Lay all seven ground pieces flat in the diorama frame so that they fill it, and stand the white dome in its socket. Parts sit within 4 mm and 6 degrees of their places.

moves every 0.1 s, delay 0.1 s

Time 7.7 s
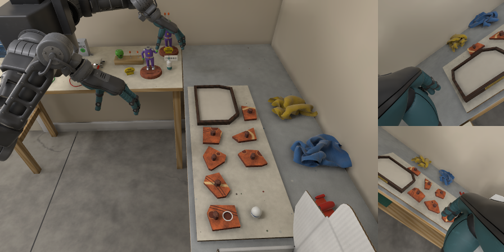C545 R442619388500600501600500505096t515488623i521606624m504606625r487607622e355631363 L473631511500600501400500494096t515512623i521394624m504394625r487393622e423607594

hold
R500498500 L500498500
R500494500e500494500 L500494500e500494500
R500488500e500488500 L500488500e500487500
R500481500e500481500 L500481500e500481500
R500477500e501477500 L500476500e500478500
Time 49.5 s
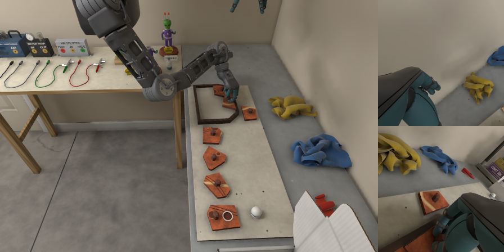C545 R544677474498600495555497416010t515533624i523556625m507559625r490543556e469631429 L553586502500600501400500505096t515512623i521394624m504394625r487393622e512562589

R500503501
hold
hold
hold
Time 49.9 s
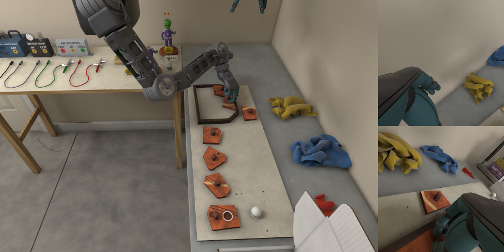C545 R544678474498600495555497416010t515533624i523556625m507559625r490543556e469631430 L553586502500600501400500505096t515512623i521394624m504394625r487393622e512562589

Rt500509497i500497499m499493496
Rt500503499i500499500m500498499
Rt500499500i500501500m500501500
Rt500497500i500503500m500503500
Rt500497500i500503500m500503500
hold
R500499500t500495500i500508500m500507500r500499502
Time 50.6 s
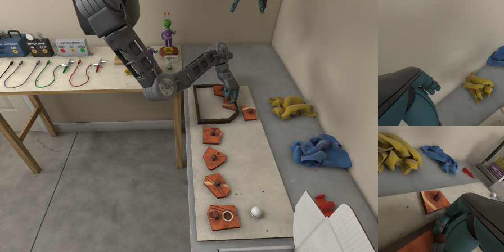C545 R544678474498600495555497416016t515530624i524559625m506562625r490543556e469631430 L553586502500600501400500505096t515512623i521394624m504394625r487393622e512562589

R500494500t500492500i500512500m500510500r500498506
R500486499i500511500m500509500r500497507
R500473497t500495500r500498506
R498465492500501500500r500499504e506493489
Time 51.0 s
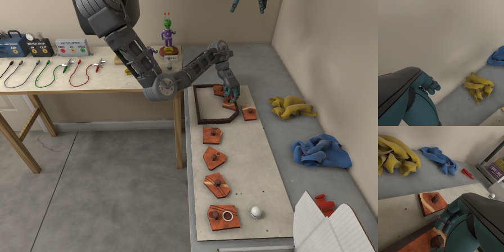C545 R544674474498600496555497416034t515522624i524571625m506572625r490540562e470631429 L553586502500600501400500505096t515512623i521394624m504394625r487393622e512562589

R493470474500503500500i500501500r500500503
R487483453501505500500
R482497438501506500500
R481503435501506500500e469495451
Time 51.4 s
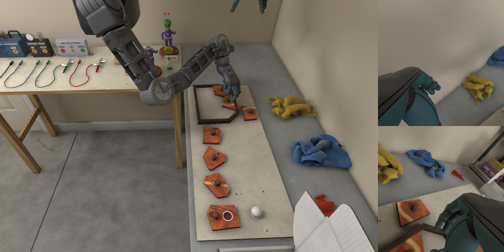C545 R541664461498600497551498414037t515521624i524572625m507573625r490540566e468629420 L553586502500600501400500505096t515512623i521394624m504394625r487393622e512562590

R482506434500506500500
R482506433500506500500
R481506434501506499500
R481505435501506499500e465481458
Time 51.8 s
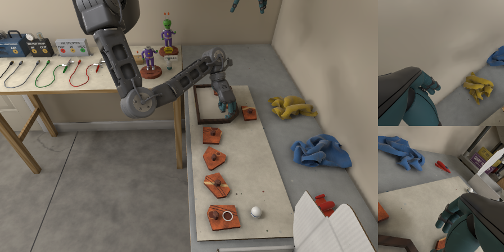C545 R533667435499600498543498410037t515521624i524573625m507573625r490540566e455627402 L553586502500600500400500505096t515512623i521394624m504394625r487393622e512562590

R482505434501507499500e466476460
R482505434501507500500
R482506435501506500500
R482506438500506500500
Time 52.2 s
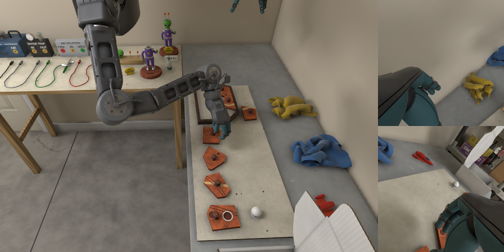C545 R526669408500600500535500406037t515521624i524573625m507573625r490540566e441618385 L553586502500600500400500505096t515512623i521394624m504394625r487393622e512562590

R486504451500505499500
R491502467500503500500
R496501484
R499500494500501500500
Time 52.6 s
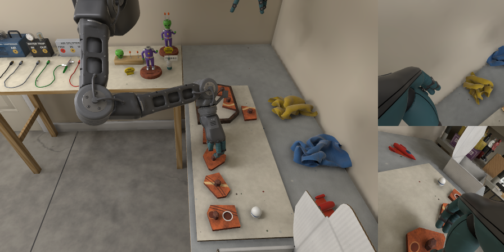C545 R521670390500600500530500404037t515521624i524573625m507573625r490540566e431608377 L553586502500600501400500505096t515512623i521394624m504394625r487393622e512562590

hold
hold
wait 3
R500501501
hold
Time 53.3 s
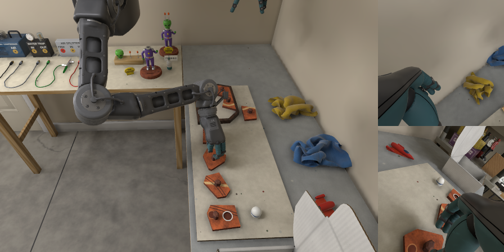C545 R521670390500600500529500404037t515521624i524573625m507573625r490540566e431608376 L553586502500600501400500505096t515512623i521394624m504394625r487393622e512562589

hold
hold
R500505499
R499511499t500503500i500497500m500497500e501501501
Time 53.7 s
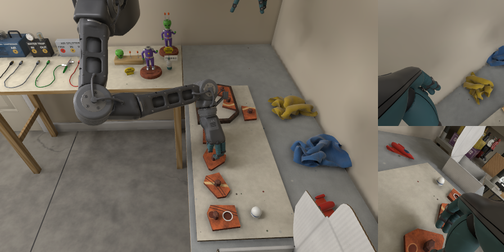C545 R521671390500600500529500404037t515521624i524573625m507573625r490540566e431608376 L553586502500600501400500505096t515512623i521394624m504394625r487393622e512562589

R499518499i500499500m500498500e501503502
R499519499t500503500i500497500m500496500
R500518500t500503500i500496500m500495500
R499514500t500503500m500495500
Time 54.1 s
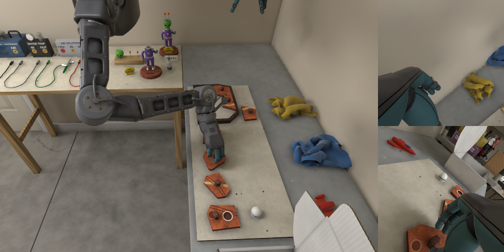C545 R521677390500600500529500404031t515524624i524570625m506570625r490540566e431609377 L553586502500600501400500505096t515512623i521394624m504394625r487393622e512562589

R500508500i500496500m500495500
Rt500503500i500496500m500495500
Ri500496500m500495500
Rt500498500i500496500m500495500
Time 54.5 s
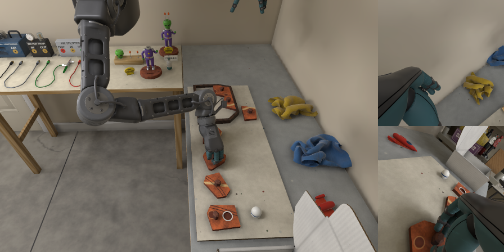C545 R521680390500600500529500404022t515527624i524565625m506563625r490540566e431611378 L553586502500600501400500505096t515512623i521394624m504394625r487393622e512562589

Ri500496500m500495500
Ri500496500m500494499
Ri500496500m500500499
Ri500496500
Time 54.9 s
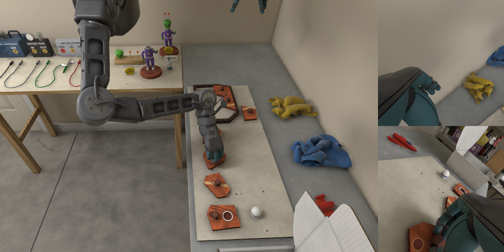C545 R521680390500600500529500404019t515525624i524560625m507558625r490540566e431611378 L553586502500600501400500505096t515512623i521394624m504394625r487393622e512562589

Ri500495500m500502500
Ri500495500
Ri500495500
Rt500502500i500498500
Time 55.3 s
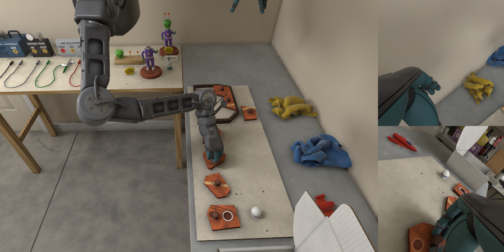C545 R521680390500600500529500404018t515524624i524555626m507560625r490540566e431611378 L553586502500600501400500505096t515512623i521394624m504394625r487393622e512562589

Rt500507499i499498499m500498499r500500499
R500498500t501508499m500497499r500500497
R500490500
R500481500t501507499i499495498m499497499r500500497
